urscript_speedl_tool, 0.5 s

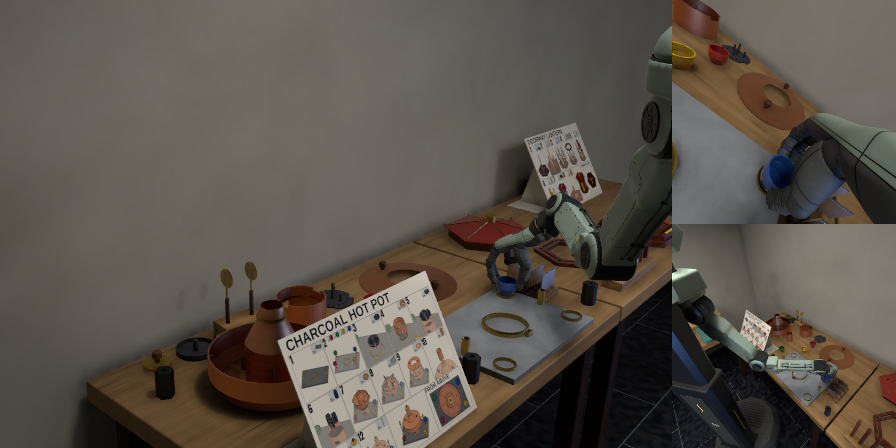R 479 813 1853, 0 100 1, -75 -1 67, 48, tips 20 21 148, 31 88 150, 8 88 150, -14 51 67. Base. Camera 872, 1 34 94, 100 -2 0

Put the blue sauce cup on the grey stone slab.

speedl(in_tool([0.000, 0.002, 0.007, 0.00, 0.00, 0.00]), a=5)
rq_move(140)
set_thumb([-0.001, -0.031, 0.004])
set_index([0.002, 0.017, 0.002])
set_middle([0.000, 0.019, 0.004])
set_ring([0.000, 0.000, 0.000])
set_base([0.000, 0.000, 0.000])
